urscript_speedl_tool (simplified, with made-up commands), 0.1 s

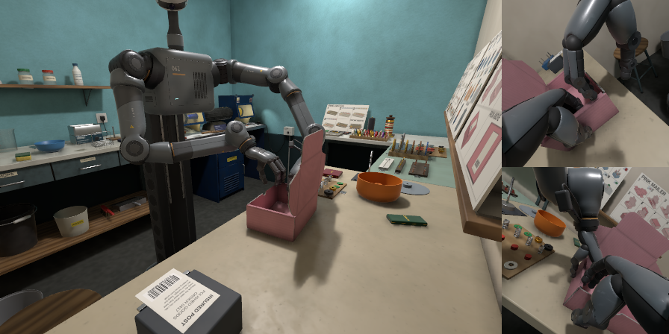R 77 301 809, 22 97 -9, 79 -23 -57, 50, tips 17 14 123, 27 81 124, 6 80 124, -16 80 121. L 160 343 780, 0 100 2, 54 -1 84, 11, tips 16 -42 122, 26 -69 125, 6 -70 124, -15 -70 120. Base. Camera 1204, 0 30 96, 100 1 0

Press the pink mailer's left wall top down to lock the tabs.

right: speedl(in_tool([0.000, 0.000, 0.000, 0.00, 0.00, 0.00]), a=5)
right: rq_move(123)
right: set_thumb([0.000, 0.000, 0.000])
right: set_index([0.000, 0.000, 0.000])
right: set_middle([0.000, 0.000, 0.000])
right: set_ring([0.000, 0.000, 0.000])
left: speedl(in_tool([0.000, 0.000, 0.000, 0.00, 0.00, 0.00]), a=5)
left: rq_move(190)
left: set_thumb([0.000, 0.075, 0.005])
left: set_index([0.006, -0.023, 0.001])
left: set_middle([0.000, -0.020, 0.000])
left: set_ring([-0.005, -0.020, 0.000])
set_base([0.000, 0.000, 0.00])
